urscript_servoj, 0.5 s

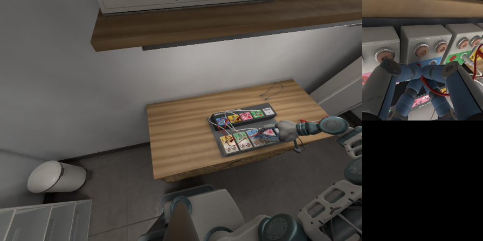R joints -12 -19 50 74 -63 53 -59, 453 405 68, -47 34 -82, -64 51 58, 6, tips 0 -13 156, 11 0 158, 0 12 157, -11 0 158. Torso joints 521. Base. Head 78 60. Camera -46 228 696, 10 49 -87, 98 -21 0
servoj([-0.2026, -0.3265, 0.8789, 1.2984, -1.0945, 0.9317, -1.0248])
rq_move(246)
set_thumb([0.000, -0.013, 0.156])
set_index([0.011, 0.000, 0.158])
set_middle([0.000, 0.012, 0.157])
set_ring([-0.011, 0.000, 0.158])
set_torso([0.521])
set_base([0.000, 0.000, 0.0000])
set_head([1.3625, 1.0480])

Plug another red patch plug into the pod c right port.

servoj([-0.2029, -0.3257, 0.8804, 1.2980, -1.0955, 0.9302, -1.0247])
rq_move(202)
set_thumb([0.000, -0.026, 0.158])
set_index([0.026, 0.000, 0.158])
set_middle([0.000, 0.026, 0.157])
set_ring([-0.026, 0.000, 0.158])
set_base([0.000, 0.000, -0.0001])
